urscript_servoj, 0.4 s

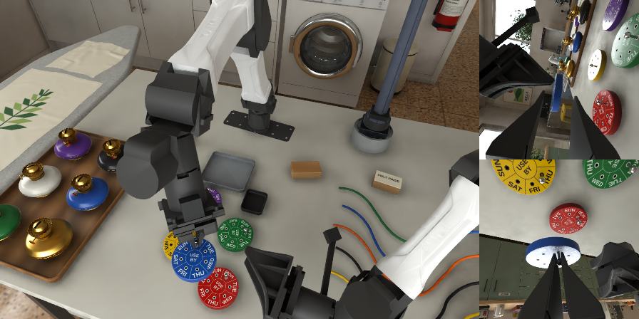R joints 4 27 74 56 72 -37, 513 -243 113, 35 34 -87, -70 71 -1, 6. L joints 30 65 68 -43 30 90, 495 -147 95, -1 -100 0, 0 0 -100, 36. Camera 743 -61 604, -64 -28 -72, -40 92 0
servoj([0.0624, 0.4741, 1.2912, 0.9733, 1.2495, -0.6484]) # right
rq_move(235) # right
servoj([0.5239, 1.1336, 1.1831, -0.7476, 0.5186, 1.5748]) # left
rq_move(131) # left

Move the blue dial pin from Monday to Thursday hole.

servoj([0.1169, 0.3697, 1.4385, 0.9122, 1.2793, -0.5899]) # right
rq_move(255) # right
